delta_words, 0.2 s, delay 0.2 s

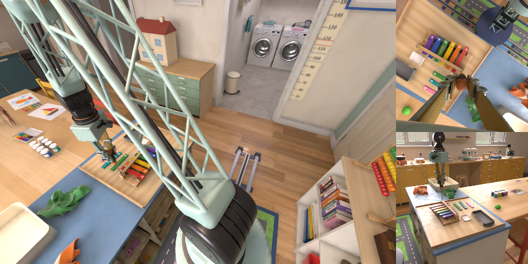R -446 642 500, 0 100 0, -3 0 -100, 32. Camera 1648, 0 69 72, 100 0 0

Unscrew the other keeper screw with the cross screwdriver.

R down 2 away 3 ccw 37 close 31
